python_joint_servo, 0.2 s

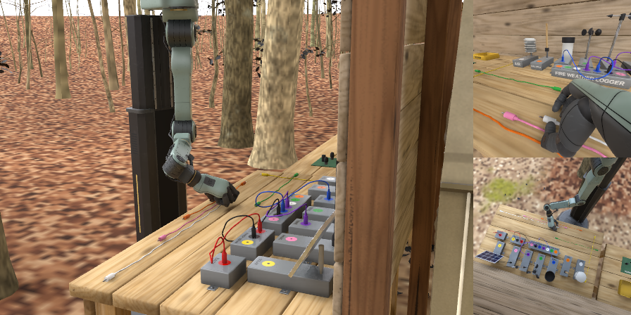R joints 46 -1 85 51 -98 -57, 403 -74 10, -18 55 -82, 91 41 8, 14, tips 22 33 128, 23 79 130, 8 53 90, -13 49 80. Torso joints 739. Base. Camera 1784 -1373 625, -69 69 -23, 71 71 -2
arm.servo_j([0.794, -0.009, 1.486, 0.892, -1.717, -1.003])
arm.gripper.move(0.014)
arm.move_thumb(0.022, 0.033, 0.128)
arm.move_index(0.023, 0.079, 0.130)
arm.move_middle(0.008, 0.053, 0.090)
arm.move_ring(-0.013, 0.049, 0.080)
torso.move(0.739)
base.move(0.000, 0.000, 0.000)

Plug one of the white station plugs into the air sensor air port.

arm.servo_j([0.793, -0.011, 1.472, 0.890, -1.704, -1.017])
arm.gripper.move(0.011)
arm.move_thumb(0.022, 0.036, 0.128)
arm.move_index(0.023, 0.076, 0.130)
